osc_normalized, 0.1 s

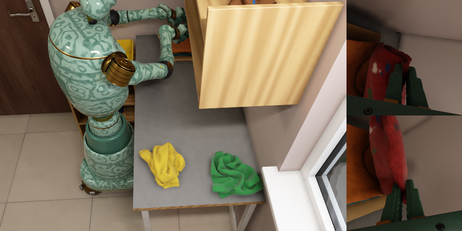R 652 82 967, 89 5 -46, 45 -26 85, 8. L 721 203 970, 85 -16 -50, 45 -26 85, 8. Base. Camera -293 -1199 2193, 34 52 -78, 84 -54 0

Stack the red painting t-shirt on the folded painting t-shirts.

[-0.035, 0.020, -0.031, 0.013, 0.014, -0.001, 0.86, -0.035, 0.021, -0.028, 0.010, 0.014, 0.000, 0.88, 0.000, 0.000, 0.000]
